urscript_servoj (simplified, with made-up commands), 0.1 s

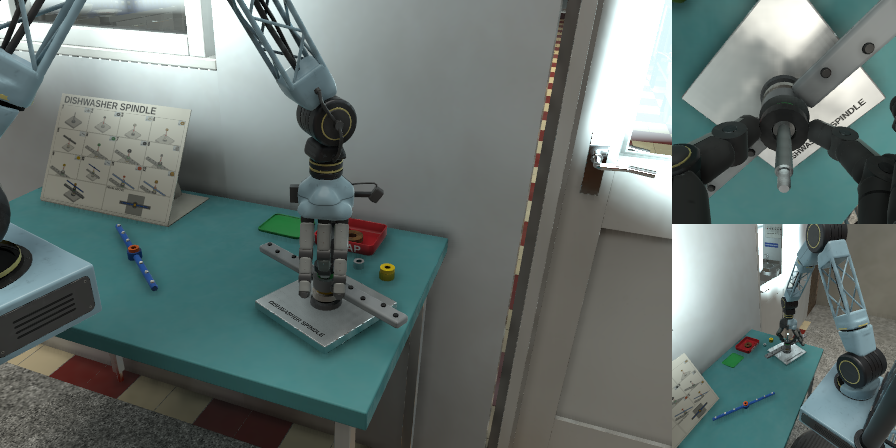R joints 20 30 -6 120 5 30 119, 567 -231 115, 0 0 -100, -84 -54 0, 38, tips 0 -32 175, 30 99 175, 0 30 178, -30 105 172. Torso joints 520. Camera -197 -794 669, 73 52 -45, 58 -81 1
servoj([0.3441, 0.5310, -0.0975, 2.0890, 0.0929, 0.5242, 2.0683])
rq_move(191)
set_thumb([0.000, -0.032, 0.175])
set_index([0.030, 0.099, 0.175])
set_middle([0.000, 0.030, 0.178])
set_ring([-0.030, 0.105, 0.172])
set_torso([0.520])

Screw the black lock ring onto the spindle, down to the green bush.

servoj([0.2603, 0.5372, -0.2014, 2.0886, 0.1982, 0.5327, 2.3387])
rq_move(216)
set_thumb([0.000, -0.014, 0.170])
set_middle([0.000, 0.000, 0.167])
set_ring([-0.030, 0.109, 0.170])
